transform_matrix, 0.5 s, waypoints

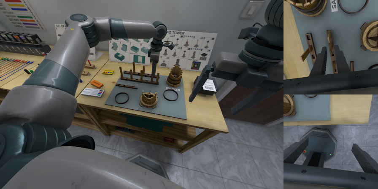R 399 -130 244, 0 0 -100, 0 -100 0, 128. L 670 158 107, -1 -1 -100, -99 -17 1, 22. Base. Camera 128 29 520, 60 24 -76, 37 -93 0
right matrix: 1.000 -0.001 -0.003 0.399 -0.001 -1.000 -0.001 -0.130 -0.003 0.001 -1.000 0.244; gripper: 0.128
left matrix: 0.169 -0.986 -0.005 0.670 -0.986 -0.169 -0.006 0.158 0.005 0.006 -1.000 0.107; gripper: 0.022
base: 0.000 0.000 0.000

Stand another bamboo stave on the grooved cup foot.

right matrix: 1.000 -0.001 -0.002 0.399 -0.001 -1.000 -0.002 -0.130 -0.002 0.002 -1.000 0.244
left matrix: 0.169 -0.986 0.002 0.670 -0.986 -0.169 -0.002 0.158 0.003 -0.002 -1.000 0.107; gripper: 0.000
